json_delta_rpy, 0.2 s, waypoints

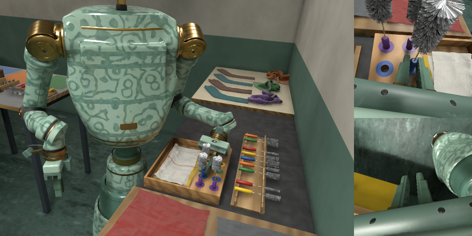R 247 -237 46, 13 -1 -99, -99 9 -13, 15. L 267 253 70, 56 -58 -59, -72 -70 0, 13. Base. Camera 987 -77 646, -86 26 -43, 27 96 5

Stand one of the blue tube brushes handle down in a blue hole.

{"right": {"position": {"x": 0.0, "y": 0.1, "z": 0.0}}, "left": {"position": {"x": -0.8, "y": 0.3, "z": -6.3}, "rotation": {"roll": 0.1, "pitch": 0.0, "yaw": 0.0}, "grip": 0.08}}
